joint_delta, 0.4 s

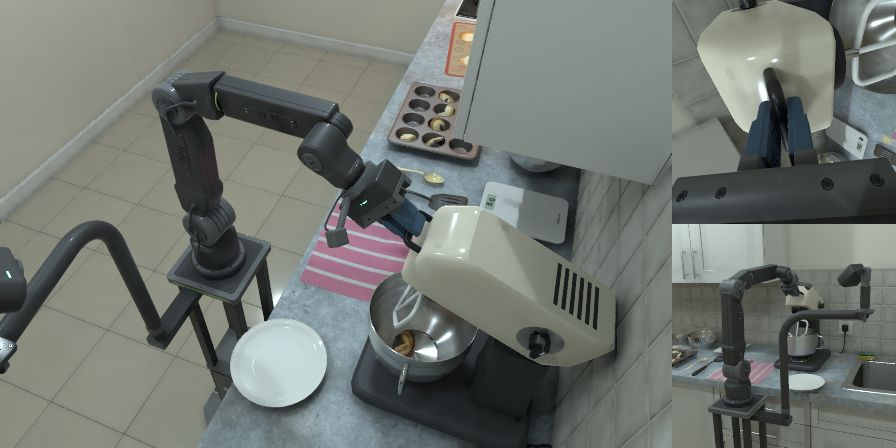R joints 8 -4 90 10 41 -103, 463 -90 405, 81 1 -59, -59 -1 -81, 11. Camera 551 -638 996, -25 63 -73, 93 36 0

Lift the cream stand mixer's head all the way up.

R494547397480544530489
